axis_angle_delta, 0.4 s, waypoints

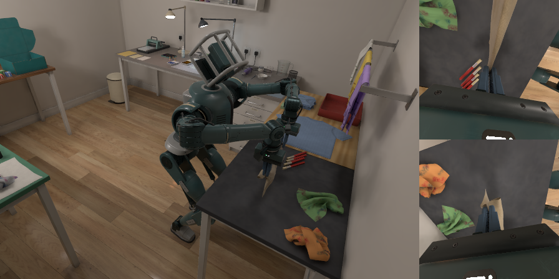R 436 -229 931, 5 5 -100, -100 0 -5, 3. L 433 14 930, 3 -5 -100, -100 1 -3, 5. Base. Camera 576 -1011 1592, -39 73 -57, 86 50 6

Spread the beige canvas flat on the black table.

right position: 0.5 -0.7 -5.8; rotation: -0.07 1.00 0.00 1.6; gripper: 0.0
left position: 0.4 -0.5 -5.8; rotation: 0.01 1.00 0.02 2.0; gripper: 0.4
base: 0.0 0.0 0.0
